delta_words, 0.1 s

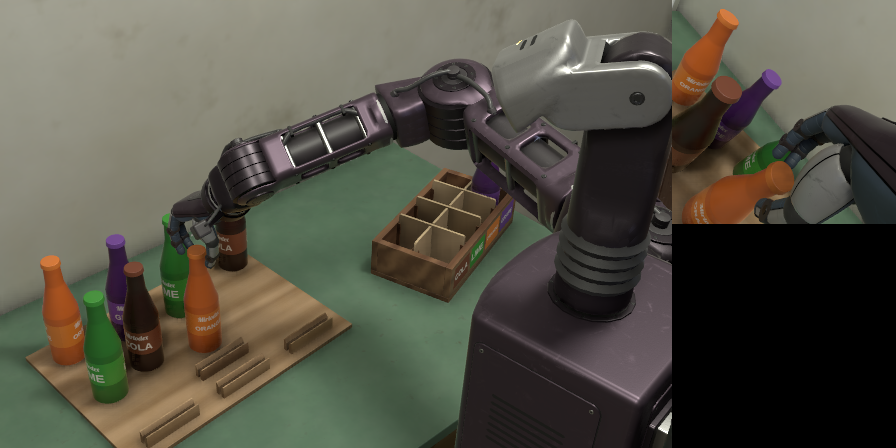R -180 739 975, -2 100 7, -76 -6 65, 36, tips 13 15 104, 20 64 105, 5 64 106, -8 34 56, -18 33 50. Base. Camera 915, 1 58 82, 100 -1 0

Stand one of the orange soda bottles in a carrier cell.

R right 1 down 2 tipaway 0 open 1t500499500i500500500m500500500r500500500l500500500 B500500500
